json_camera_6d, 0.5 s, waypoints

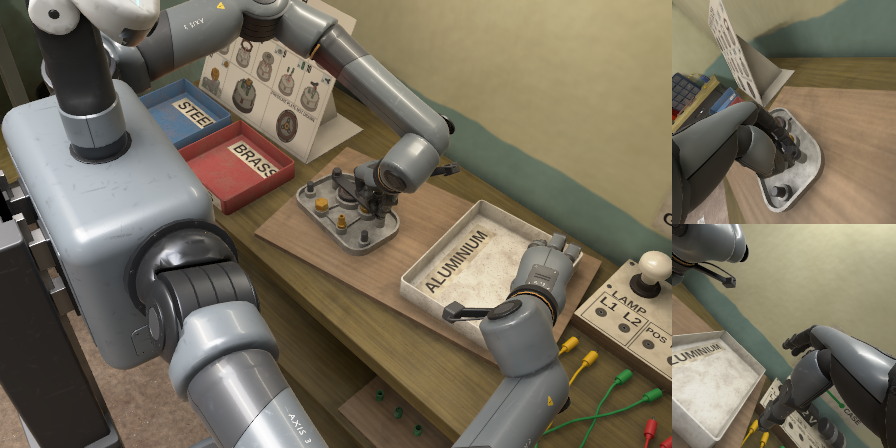R 293 87 1000, 29 29 91, 38 -91 17, 96, tips 17 -13 122, 29 106 123, 6 107 125, -18 107 121. L 81 -33 1284, -3 69 72, 41 67 -62, 3, tips 16 -34 123, 25 -61 126, 6 -46 121, -14 -43 56. Camera 969, 2 -70 -72
{"right": {"position": [0.293, 0.087, 1.000], "rotation": [-0.877, -0.297, 0.378, 0.381, -0.909, 0.169], "gripper": 0.096, "thumb": [0.017, -0.013, 0.122], "index": [0.029, 0.106, 0.123], "middle": [0.006, 0.107, 0.125], "ring": [-0.018, 0.107, 0.121]}, "left": {"position": [0.081, -0.033, 1.284], "rotation": [0.913, -0.280, 0.298, 0.408, 0.669, -0.622], "gripper": 0.003, "thumb": [0.016, -0.034, 0.123], "index": [0.025, -0.061, 0.126], "middle": [0.006, -0.046, 0.121], "ring": [-0.014, -0.043, 0.056]}}

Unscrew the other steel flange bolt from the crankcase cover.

{"right": {"position": [0.293, 0.087, 1.000], "rotation": [-0.877, -0.297, 0.377, 0.381, -0.909, 0.169], "gripper": 0.096, "thumb": [0.017, -0.013, 0.122], "index": [0.029, 0.106, 0.124], "middle": [0.006, 0.107, 0.125], "ring": [-0.018, 0.107, 0.121]}, "left": {"position": [0.083, -0.030, 1.280], "rotation": [0.113, -0.715, 0.690, 0.993, 0.100, -0.058], "gripper": 0.000, "thumb": [0.020, -0.048, 0.119], "index": [0.024, -0.046, 0.121], "middle": [0.006, -0.044, 0.121], "ring": [-0.013, -0.043, 0.056]}}
